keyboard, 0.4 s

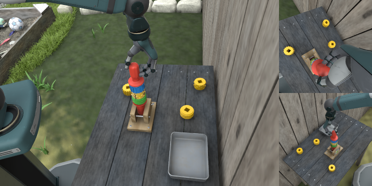R -76 487 581, -59 81 -5, 80 59 8, 38, tips 15 20 124, 21 73 125, 4 74 125. Camera 1533, -9 72 69, 99 12 0

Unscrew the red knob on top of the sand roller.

> a3 r1 w2 q51 x15
